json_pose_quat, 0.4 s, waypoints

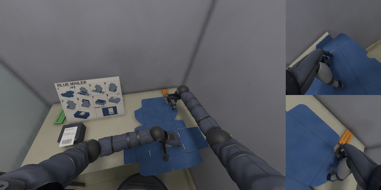R 637 -194 41, -27 -9 -96, 92 26 -29, 31, tips 16 17 107, 15 84 109, 6 44 75, -10 40 66, -22 39 60. L 346 -162 14, 0 -2 -100, -20 98 -2, 68, tips 17 12 123, 18 -99 126, 6 -44 75, -10 -40 66, -21 -39 60. Base. Camera 129 5 704, 69 4 -73, 5 -100 0
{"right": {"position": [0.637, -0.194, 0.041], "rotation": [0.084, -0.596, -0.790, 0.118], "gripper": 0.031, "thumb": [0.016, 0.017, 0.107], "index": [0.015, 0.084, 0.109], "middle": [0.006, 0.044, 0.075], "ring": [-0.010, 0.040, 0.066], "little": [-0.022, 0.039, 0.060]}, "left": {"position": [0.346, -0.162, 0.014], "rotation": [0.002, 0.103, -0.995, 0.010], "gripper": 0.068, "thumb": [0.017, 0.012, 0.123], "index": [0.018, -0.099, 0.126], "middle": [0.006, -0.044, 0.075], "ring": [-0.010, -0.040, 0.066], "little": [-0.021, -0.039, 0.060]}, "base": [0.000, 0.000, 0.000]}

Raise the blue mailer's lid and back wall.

{"right": {"position": [0.597, -0.204, 0.085], "rotation": [0.079, -0.593, -0.794, 0.105], "gripper": 0.014, "index": [0.018, 0.067, 0.105], "little": [-0.021, 0.039, 0.060]}, "left": {"position": [0.349, -0.157, 0.002], "rotation": [-0.001, 0.104, -0.995, 0.000], "gripper": 0.051, "thumb": [0.012, 0.007, 0.124], "index": [0.018, -0.091, 0.127], "little": [-0.022, -0.039, 0.060]}}
